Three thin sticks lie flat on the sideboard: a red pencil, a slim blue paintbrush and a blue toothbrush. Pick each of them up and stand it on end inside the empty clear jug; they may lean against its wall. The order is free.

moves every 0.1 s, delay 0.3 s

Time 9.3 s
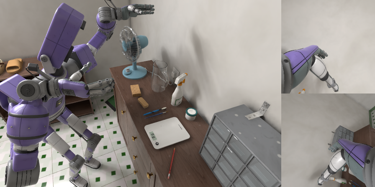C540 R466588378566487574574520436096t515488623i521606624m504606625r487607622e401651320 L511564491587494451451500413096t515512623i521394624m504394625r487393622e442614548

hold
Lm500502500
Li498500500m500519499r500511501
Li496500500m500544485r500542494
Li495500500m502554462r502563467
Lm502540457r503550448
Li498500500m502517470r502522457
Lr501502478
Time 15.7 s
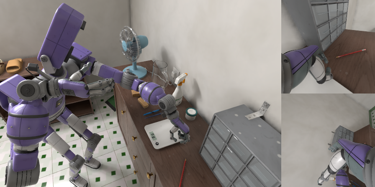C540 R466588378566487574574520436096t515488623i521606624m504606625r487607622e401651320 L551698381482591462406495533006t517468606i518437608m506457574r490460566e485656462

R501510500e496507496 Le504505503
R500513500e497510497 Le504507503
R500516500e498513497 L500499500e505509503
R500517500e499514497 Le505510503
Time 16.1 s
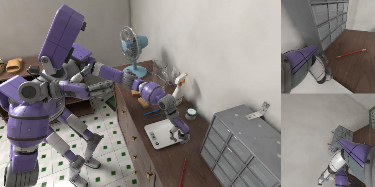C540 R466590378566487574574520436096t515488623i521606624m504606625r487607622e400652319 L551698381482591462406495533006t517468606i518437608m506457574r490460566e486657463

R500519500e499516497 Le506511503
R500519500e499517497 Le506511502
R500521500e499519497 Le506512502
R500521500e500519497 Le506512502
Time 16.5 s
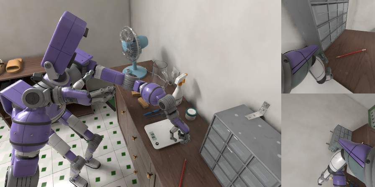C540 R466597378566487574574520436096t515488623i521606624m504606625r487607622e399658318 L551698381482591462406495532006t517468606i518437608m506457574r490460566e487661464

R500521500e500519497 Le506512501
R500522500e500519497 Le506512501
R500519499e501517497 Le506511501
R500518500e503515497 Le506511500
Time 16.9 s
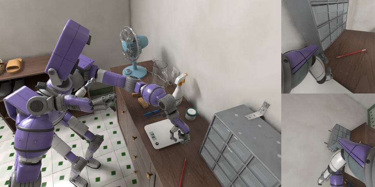C540 R466606378566487574574520436096t515488623i521606624m504606625r487607622e398666317 L551698381482591462406495532006t517468606i518437608m506457574r490460566e490666465

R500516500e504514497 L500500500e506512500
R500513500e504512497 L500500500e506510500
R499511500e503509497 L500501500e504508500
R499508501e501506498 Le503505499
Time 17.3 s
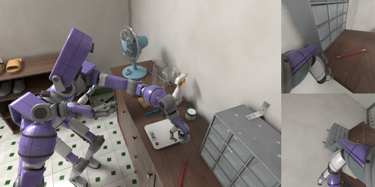C540 R466614378567487574574520436096t515488623i521606624m504606625r487607622e399674316 L551698381482591462406495532006t517468606i518437608m506457574r490460566e492671466

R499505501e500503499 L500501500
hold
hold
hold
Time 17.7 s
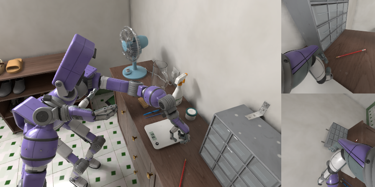C540 R466618378566487574574520436096t515488623i521606624m504606625r487607622e400678314 L551698381482591462406495533006t517468606i518437608m506457574r490460566e494675466

L504502493500501499500t500501500
L508502485500501498500
L512501478499502496500
L514501475498502496500
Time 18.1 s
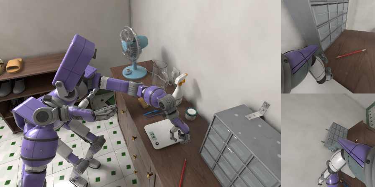C540 R466619378566487574574520436096t515488623i521606624m504606625r487607622e400678314 L551698381482591462406495533006t517468606i518437608m506457574r490460566e494675466

R500500500 L515502475498502496500
L514501475498502495500
L512501479498502496500
L510500483498501496500
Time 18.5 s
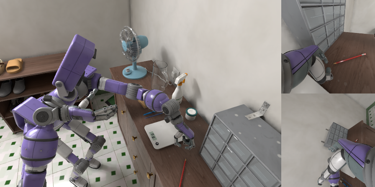C540 R466619378566487574574520436096t515488623i521606624m504606625r487607622e400678314 L557698371485591461407500536007t517469606i518437608m506457574r490460566e493672456

L507501489
L503502493500500498500e484482471
Le488486480
hold
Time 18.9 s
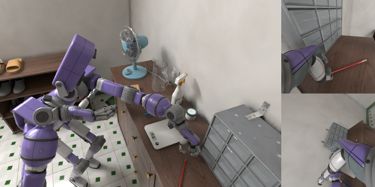C540 R466619378566487574574520436096t515488623i521606624m504606625r487607622e400678314 L561698363489591459408506538007t517469606i518437608m506457574r490460566e487666441

hold
hold
hold
hold
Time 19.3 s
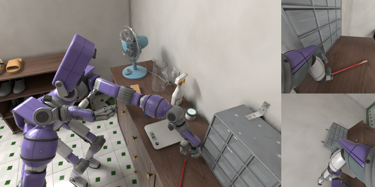C540 R466619378566487574574520436096t515488623i521606624m504606625r487607622e400678314 L562699362490591459408507538007t517469606i518437608m506457574r490460566e483661433

L496503496499500500500e511518516
L491508493e516527525
L490515494e511522520
L492516495
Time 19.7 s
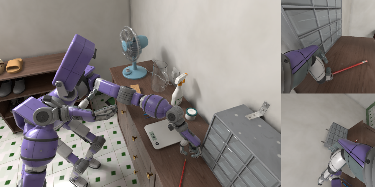C540 R466619378566487574574520436096t515488623i521606624m504606625r487607622e400678314 L562699362490591459408507538007t517469606i518437608m506457574r490460566e483661433

L496516498
L499515500
L501511501
L500508500
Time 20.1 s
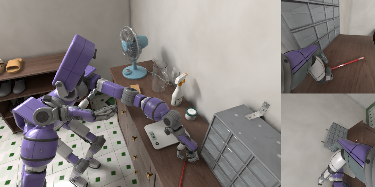C540 R466619378566487574574520436096t515488623i521606624m504606625r487607622e400678314 L558705359490591459408507538007t517469606i518437608m506457574r490460566e487670441

L500505500
L500502500
hold
hold
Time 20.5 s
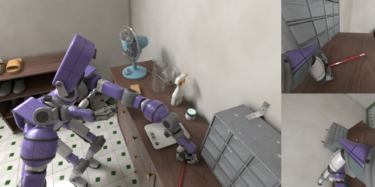C540 R466619378566487574574520436096t515488623i521606624m504606625r487607622e400678314 L558709359490590459408507538007t517469606i518437608m506457574r490460566e487673441

L500501500
hold
L500501500
hold
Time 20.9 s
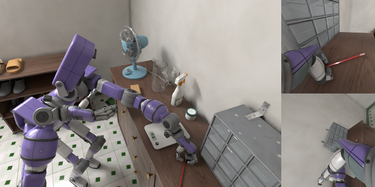C540 R466619378566487574574520436096t515488623i521606624m504606625r487607622e400678314 L558709359490590459408507538007t518469606i518437608m506457574r490460566e487673441

Lt500500501
hold
Lt500498500i501503500
Lt500495500i501505500
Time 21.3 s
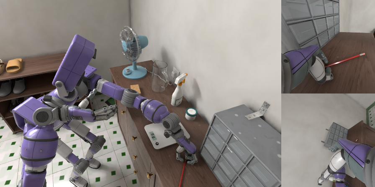C540 R466619378566487574574520436096t515488623i521606624m504606625r487607622e400678314 L558709359490590459408507538007t518469606i518437608m506457574r490460566e487673441

hold
Li500505500
Li500505500
Lt499499500i500505500
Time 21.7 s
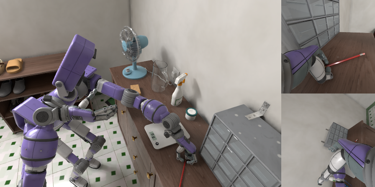C540 R466619378566487574574520436096t515488623i521606624m504606625r487607622e400678314 L558709359490590459408507538004t518467606i519440608m506457574r490460566e487673441

Lt500498500i501505500
hold
Lt500501500i500501499
Lt500498498i500503497m500500499r500500498
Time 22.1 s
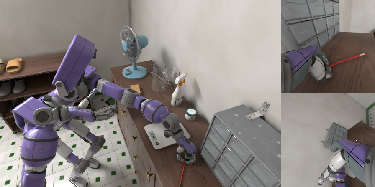C540 R466619378566487574574520436096t515488623i521606624m504606625r487607622e400678314 L558709359490590459408507538000t518464606i519446608m506457574r490460566e487673441

Lm500500497r500500497
Lt500498499i501503499r500500497
Lm500500497r500500497
Lm500500497r500499498
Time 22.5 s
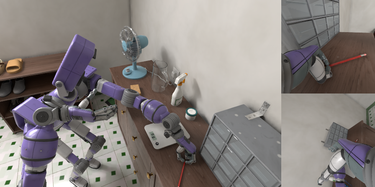C540 R466619378566487574574520436096t515488623i521606624m504606625r487607622e400678314 L558709359490590459408507538000t518464606i519447608m506457573r490460565e487673441

Li500502499r500499498
L500500500
L500496500
L499490501
